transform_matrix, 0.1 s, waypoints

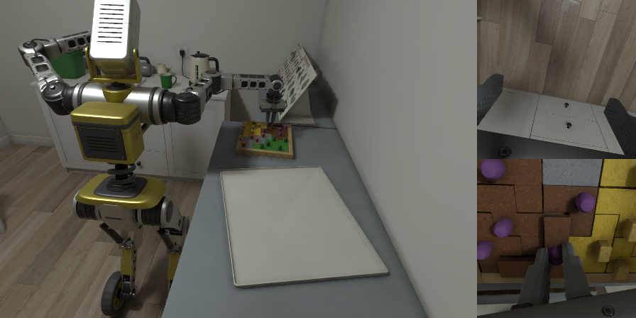R 443 -525 48, 10 3 -99, -22 98 1, 14. L 469 254 195, 0 0 -100, 0 100 0, 110. Base. Camera -833 -462 644, 84 5 -54, 9 -99 4
right matrix: -0.971 -0.219 0.101 0.443 -0.217 0.976 0.028 -0.525 -0.105 0.005 -0.994 0.048; gripper: 0.014
left matrix: -1.000 -0.001 0.001 0.469 -0.001 1.000 0.000 0.254 -0.001 0.000 -1.000 0.195; gripper: 0.110
base: 0.000 0.000 0.000

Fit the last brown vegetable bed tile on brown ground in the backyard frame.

right matrix: -0.970 -0.219 0.101 0.444 -0.217 0.976 0.028 -0.525 -0.105 0.005 -0.995 0.045; gripper: 0.000
